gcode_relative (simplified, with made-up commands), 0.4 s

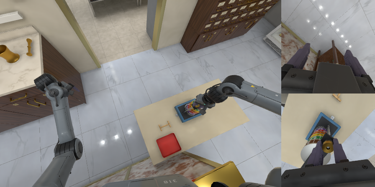R 360 -408 305, 0 -1 -100, 49 87 -1, 29. L 508 431 332, 0 0 -100, 81 -58 0, 94. Base. Camera 215 -6 1010, 36 -4 -93, -11 -99 0

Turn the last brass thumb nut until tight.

T1 G91 G1 X0.1 Y0.1 Z-0.4 A0.0 B-0.1 C39.9 S39.9
